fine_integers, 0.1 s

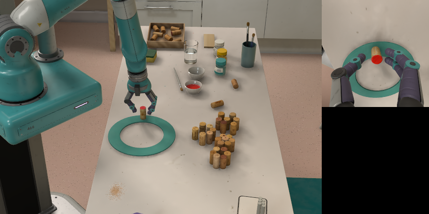R 130 367 41, -1 11 -99, 74 67 6, 35, tips 0 -25 123, 10 24 123, -10 24 123. Camera 1234 -532 1000, -62 55 -56, 67 75 -1
12989,36730,4128,-12511,-28182,-1429,3476,0,-2522,12258,967,2382,12330,-967,2407,12339

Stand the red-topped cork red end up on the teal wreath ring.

13024,36545,7516,-12516,-28193,-1411,3521,0,-2532,12255,967,2465,12320,-967,2419,12333
